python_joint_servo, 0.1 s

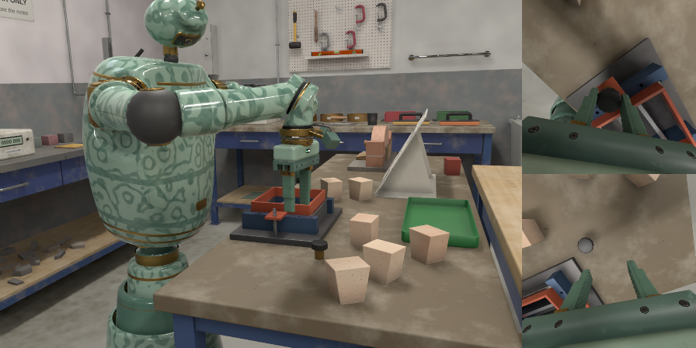R joints 96 46 -85 106 127 -115 -69, 488 -212 133, -1 -1 -100, -21 -98 1, 56. L joints 92 44 -87 125 119 -111 156, 401 160 97, 1 0 -100, 64 -77 0, 34. Torso joints 278. Base. Camera 728 -1070 368, -34 92 -19, 94 34 -3
right.servo_j([1.684, 0.798, -1.477, 1.848, 2.216, -2.012, -1.210])
right.gripper.move(0.056)
left.servo_j([1.599, 0.773, -1.517, 2.186, 2.078, -1.944, 2.731])
left.gripper.move(0.034)
torso.move(0.278)
base.move(0.000, 0.000, 0.000)

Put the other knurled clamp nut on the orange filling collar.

right.servo_j([1.640, 0.703, -1.429, 1.748, 2.198, -2.055, -1.476])
left.servo_j([1.584, 0.774, -1.519, 2.187, 2.065, -1.935, 2.726])
left.gripper.move(0.029)
